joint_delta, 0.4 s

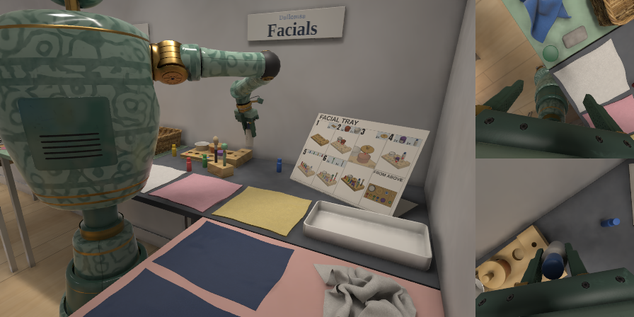R joints 59 92 -74 99 92 -78 102, 369 -601 151, 12 -27 -96, -91 -42 1, 37. L joints 96 25 -94 122 121 -104 130, 343 59 228, 0 0 -100, 0 -100 0, 110. Torso joints 376. Base. Camera -855 -193 448, 91 -26 -31, -27 -96 1

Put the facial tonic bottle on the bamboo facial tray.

R527393533438508394597496 L500501500500500500499500 B500500500
